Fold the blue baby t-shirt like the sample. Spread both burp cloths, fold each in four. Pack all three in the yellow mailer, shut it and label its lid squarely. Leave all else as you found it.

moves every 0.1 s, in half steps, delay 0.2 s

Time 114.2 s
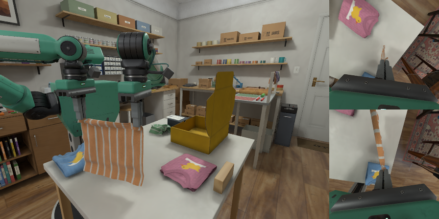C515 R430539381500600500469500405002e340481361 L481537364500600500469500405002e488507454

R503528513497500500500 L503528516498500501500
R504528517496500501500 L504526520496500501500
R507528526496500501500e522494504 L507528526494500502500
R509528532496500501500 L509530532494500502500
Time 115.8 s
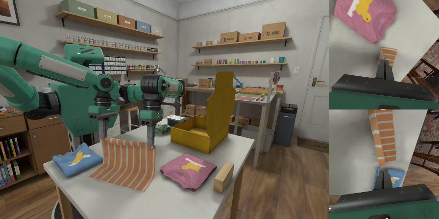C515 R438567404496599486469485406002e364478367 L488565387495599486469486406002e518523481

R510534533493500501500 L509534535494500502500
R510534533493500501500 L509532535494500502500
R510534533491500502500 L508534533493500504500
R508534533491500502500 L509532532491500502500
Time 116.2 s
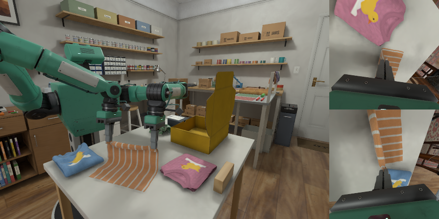C515 R440575411494598481469480407002e376477372 L491573394494598481470480407002e523528491

R508530533494500502500 L509530532493500501500
R508530530494500502500 L508528533493500501500
R509528529493500501500 L506528532493500504500
R508526530493500501500 L506526529493502504500
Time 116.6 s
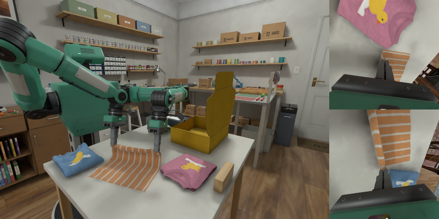C515 R442581417492597476470475408002e387478378 L493579400492597476470475408002e527533500

R506524529493500501500 L506522529494502502500
R506522529494500502500e541506536 L508522530496500501500
R508522530496500501500 L508522530494500502500e507514539
R508522530496500501500 L508522530494500502500e507510539
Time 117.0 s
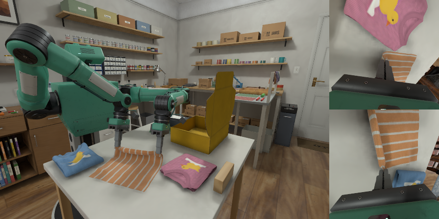C515 R444588424490595471470469410002e397479385 L495586407490595471470469410002e530538510

R506522529496500501500 L506520529496500501500
R506520529496500501500 L506520529496500501500
R507516526494500500500 L507516526496500501500
R506514522493500501500 L504514523493500501500
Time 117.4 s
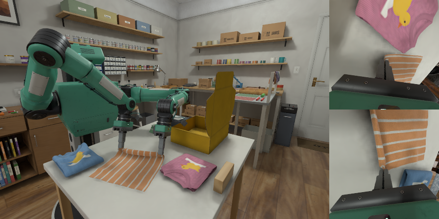C515 R446592429489594468471466411002e405481392 L497590412489594468471466411002e531541518

R503512519 L503512519
R502510514496500501500 L502508514496500501500
R501504507 L501502507
hold
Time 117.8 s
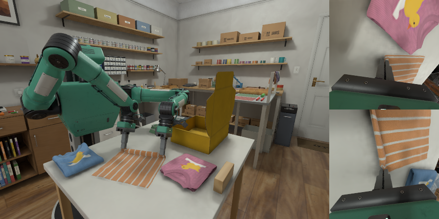C515 R448596435488593464471462412002e412483399 L499594418488592464471462412002e532543526

R497498500
hold
hold
hold
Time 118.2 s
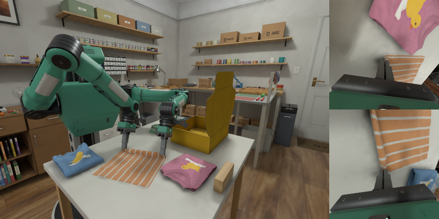C515 R448596435488592463471461413002e413483400 L499594418488592463471461412002e532544528

R497498500500500500511 L497498500500500500511
hold
hold
hold
R497500500500500500513 L497498500500500500513
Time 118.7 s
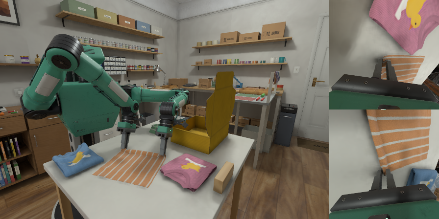C515 R448596435488592463471461413013e413483400 L499594418488592463472461412013e532544527

hold
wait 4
R498496501 L498496501
R500488506 L500490503
R501478510 L501480507
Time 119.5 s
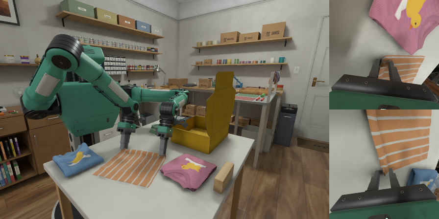C515 R448596435488592463471461413026e413484400 L499594418488592463472461412026e532544527

R502468514 L502468511
R503462519 L503460516
R502460517 L503458516
R501462510503496500500 L502460517502496499500
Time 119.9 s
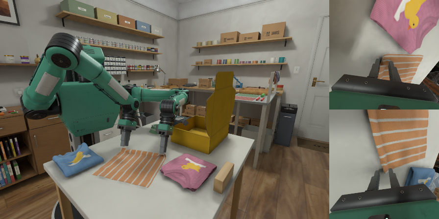C515 R449593436488592463471461413026e412482401 L499592419488592463472461412026e532543529

R498468501508486501500 L500464516507488499500
R496472495511478501500 L497466515513478499500
R496474490514476501500 L494468518517474501500
R495474488516474500503 L493468522517474501503
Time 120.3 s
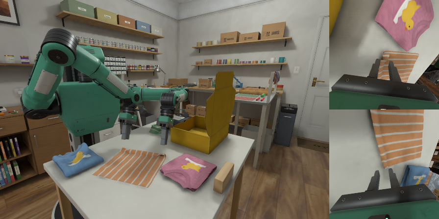C515 R450585439489593465475463410026e409479399 L500583423489593464475463411026e532539532

R495474485516474500500 L494468524516474500500e498470489
R494474481517474501500 L493468525516474500500e497468487
R494474481517474501500 L490468525517476501500e497468487
R494476481516474500500 L490472525517476501500e497474487
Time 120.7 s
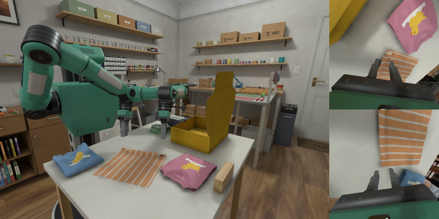C515 R449579437495596474493473404029e401479389 L500576428495596474493473404029e532533530

R494478481516474500500 L491472523516474500500
R494480481515474503503 L491474523516474500503
R496482483515474503500 L490476519518474500500
R497484484516474500500 L490480516518474500500
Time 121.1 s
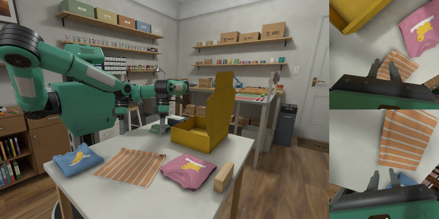C515 R449574433499599485511485402029e392482378 L498570433498599484512484402029e531527528

R497486487516474500500 L493484514516474500500
R495490491514478501500 L495486512513478499500
R497494497508488501500 L497492505508488501500
R497498500
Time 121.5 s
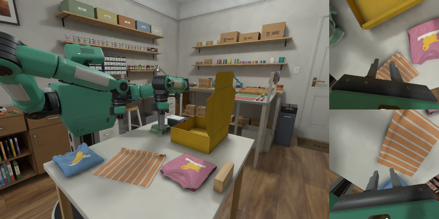C515 R448571429500600496530496405032e386488369 L497566437500600496531496405032e530523525

hold
hold
R498506501500510500497 L496506493502510499497
R500514500500522500495e505496506 L494516481502522499495
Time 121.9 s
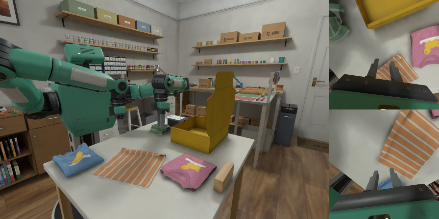C515 R448571428500600500536500407032e384490366 L497566437500600500536500407032e530522523

R503520500500526500500 L494524471500526500500
R504520499502526499497 L492528467500526500497
R504524499502526499500 L493530464500526500500
R503526500502528499497 L491532460500528500497
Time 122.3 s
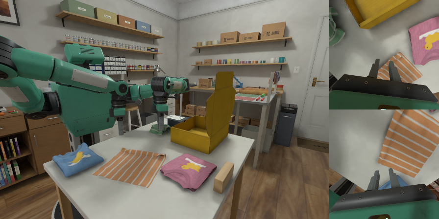C515 R449573429500600500524500403027e385489368 L496569434500600500524500403027e530524519

R504528502500526500500 L493534458500526500500e495512457
R506528500500526500500 L491534460500526500500
R504528499500526500500 L493534461500526500500
R503528500502526499495 L493534464500526500495
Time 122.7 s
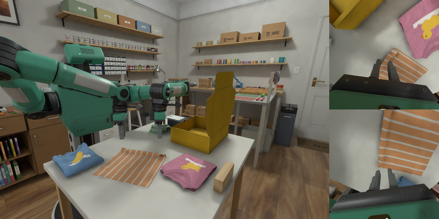C515 R450578429500600501507501400021e388490368 L495575426500600501507501400021e529527511

R503528500500526497500 L494532468499526498500
R503526500500526497497 L493530474499526498497
R501522502500526500500 L497524481500526500500
R501520502500526500500 L495522488500524500500
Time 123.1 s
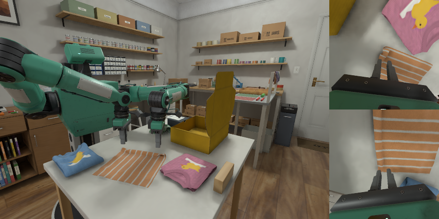C515 R451585429500600501485501401016e390492369 L494584418500600502485502401016e528531503

R500518500500516500500 L498518494500516500500
R497516500 L497516500
R497516500 L498514501
R498514501 L498514501
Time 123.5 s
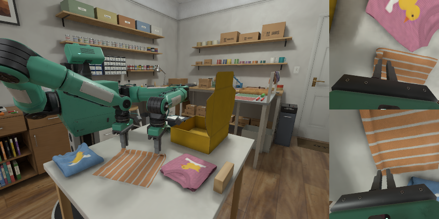C515 R452590429500600501469501405013e393492370 L494589414500600502469502405013e527534500

R498512501e507504502 L497510500
R497508500 L497508500
hold
R498500501
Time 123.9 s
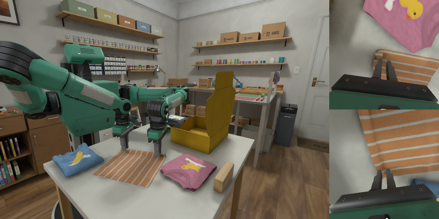C515 R452594429500600502469502405013e394494370 L494592414500600502469502405013e527536500

hold
hold
R497504500 L498504501
R496510498 L498510501
R497516497 L498516501
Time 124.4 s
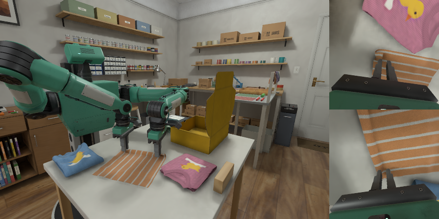C515 R452594429500600502469502405013e394494371 L494592414500600502469502405013e527536500

R497516497 L498516501e499506496
R497514497 L498514501e500502500
R497512500 L497510500
R497506500 L497506500
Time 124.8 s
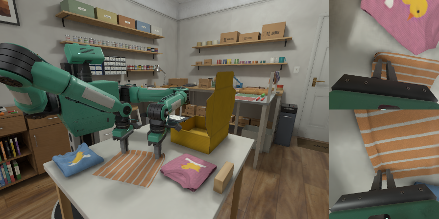C515 R452597428500600502469502405013e395495370 L494596415500600502469502405013e527537500

hold
hold
R498502504500500500508 L498500504500500500508
R501502507500500500516 L499500508500500500516
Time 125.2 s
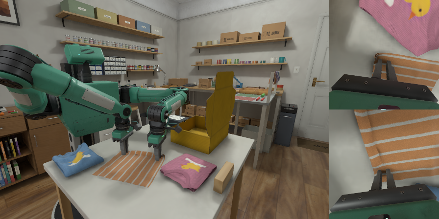C515 R451599428501600502469502405013e395496370 L494597414500600502469502405013e527537500

R501502510 L501500510
R502502511500500500508 L502500511500500500508
R502502511 L502500511
R501502510500500500508 L501500510500500500508
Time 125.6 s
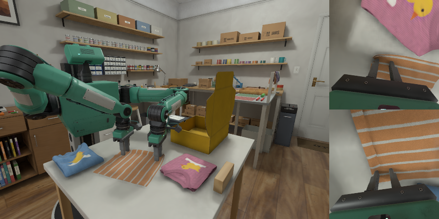C515 R452599429501600502469502405036e396496370 L494597416500600502469502405036e528537501

R501502510 L502500509
R501502510500500500508 L502500509500500500507
R501502510 L501500510
R501502510500500500509 L501500510502500499508
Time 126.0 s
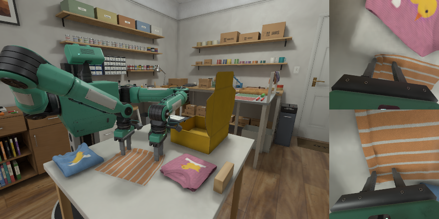C515 R452599431500600502469502405051e397496371 L495597418500600501469501405052e528538503

R502502511 L501500510
R502502511500500500508 L501500510500500500508
R501502510 L501502510
R501502510 L502502509
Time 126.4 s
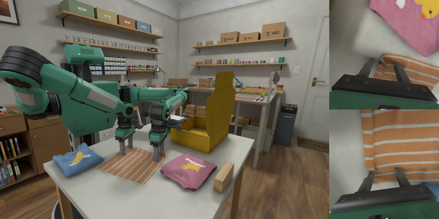C515 R453599433500600502469502405067e399496373 L495597420501600501469502405068e529538505

hold
hold
hold
R498500501 L500498503
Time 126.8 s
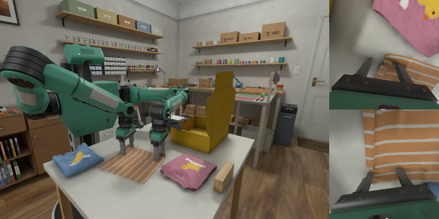C515 R454599434500600502469502405068e400496374 L496597421500600501469501405068e529538507

R498490504 L498488504
R500478506 L497476505
R498464507e493480504 L497464505
R498456507 L495458507
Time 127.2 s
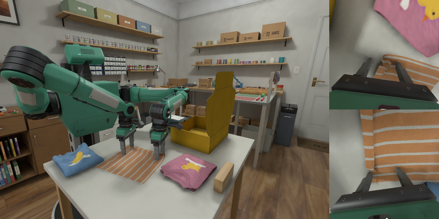C515 R454597435500600502469502405068e400496374 L496596421500600501469501405068e529538507

R498456507 L497456508
R500460506 L498460507
R501464504 L498464504
R500472506 L497472503
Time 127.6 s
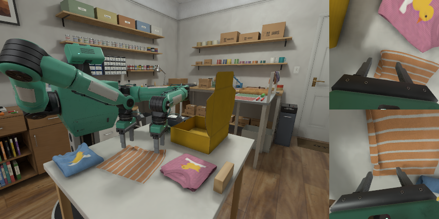C515 R454589436500600502469502405068e398492375 L495588423500600501469501405068e529534508

R497484503 L497484503
hold
L497498500
hold
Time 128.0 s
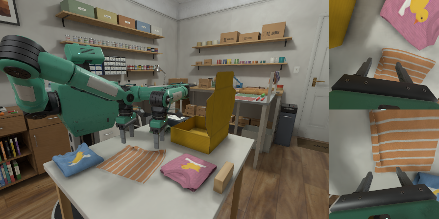C515 R454584436500600502469502405068e396489375 L495583423500600501469501405068e529531509

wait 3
L497498500
hold
hold
R490500485500502500494 L491500484500502500494
R482500470499504498489 L484500463500504500489
R476500457499504498500 L477500449500504500500e487498448
R471500451500504500494 L476500442500504500494e482494439
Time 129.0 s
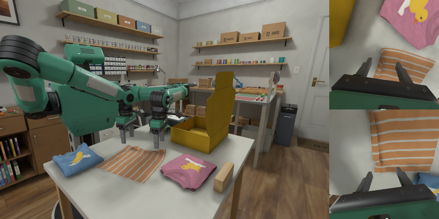C515 R454585436500600502468502405063e395489374 L495583422500600501468501405065e529532507

R468498448500504500500 L475500437499504498500
R467498444498504501494 L472500431499504498494
R466500439498504501500 L470502428497504500500
R464500441500504500494 L471502427498504501494
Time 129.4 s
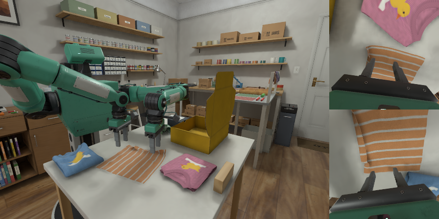C515 R449585427501600501466502406051e386489368 L491584412500600502466502406051e525531495

R466500442500504500500e442502473 L472502429498504501500
R467500444498504501495e449504478 L472500431499504498495
R471500451498504501500 L474502440499504498500
R473500457497504500494 L478502447497504500494
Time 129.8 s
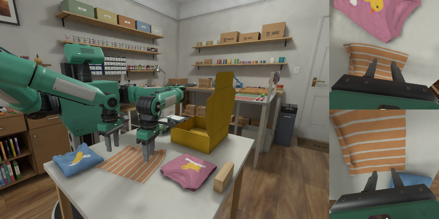C515 R441585413501600501463501407039e374490362 L485584395499600501463501407039e519532481

R477500464497506500500 L485504458497504500500e474500464
R479502473 L487504469497504500500
R483508480 L489508478
R487514488 L491514484
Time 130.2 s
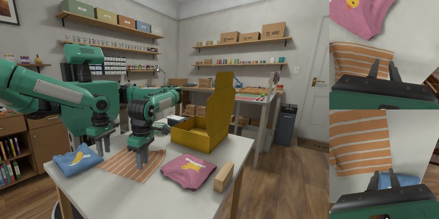C515 R436585404500600500460500408028e364492358 L480585384500600501461500408028e512532470

R489520491 L495522488
R489524494 L495524491
R490522495 L495522494
R492518497 L496516495
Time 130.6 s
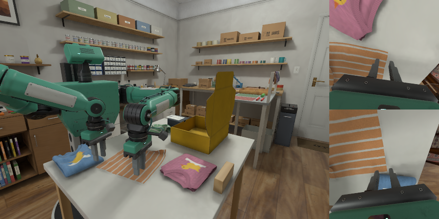C515 R433589399500600500459500409028e361494356 L478588378500600500459500409028e509534466

L497508500
hold
R500498503
hold
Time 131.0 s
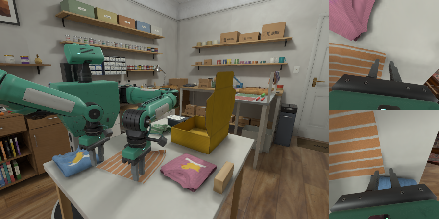C515 R431593398500600500459500409028e361496354 L477592377500600500459500409028e508536465

hold
hold
R501498504 L503498503
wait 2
L500498503
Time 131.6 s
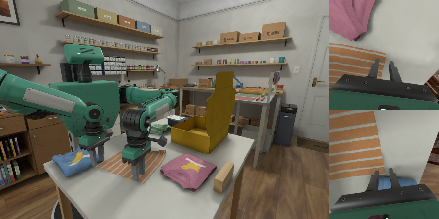C515 R431593398500600500459500409028e361496355 L478592377500600500459500409028e508536465

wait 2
R500506503 L500506503
R500516506 L500512503
R500524506 L500518503
R500524506e517508501 L500518503
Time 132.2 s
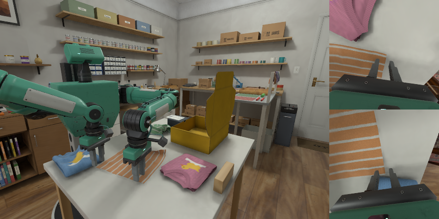C515 R431594399500600500459500409028e361496355 L478593377500600500459500409028e509536465

R498522507 L498516504
R498518507 L498510504
L500504503
hold
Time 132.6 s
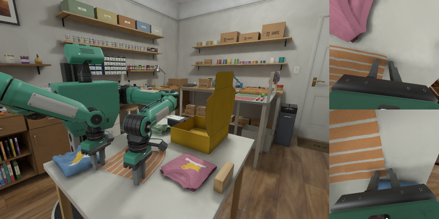C515 R431599400500600500459500409028e364497355 L478597378500600500459500409028e509539466

hold
R498506501500500500493 L500504503500502500493
hold
hold
hold
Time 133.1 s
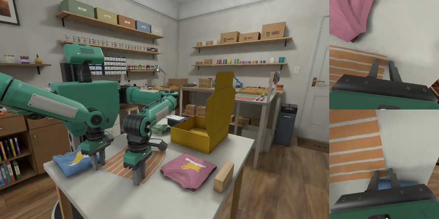C515 R431599400501600500459500409027e364498354 L478597378500600500459500409025e509539466

R499506498498500501492 L500504500500500500493
R500506500498500501493
hold
hold
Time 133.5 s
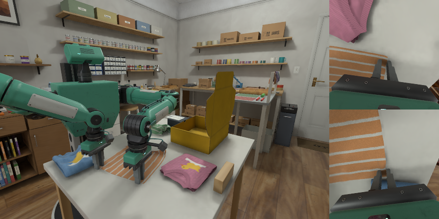C515 R431599400500600500459501409014e364498354 L478597378500600500458500409015e509539466

R499506498498502501493 L498504501500498500493
hold
hold
R498506501499500498500
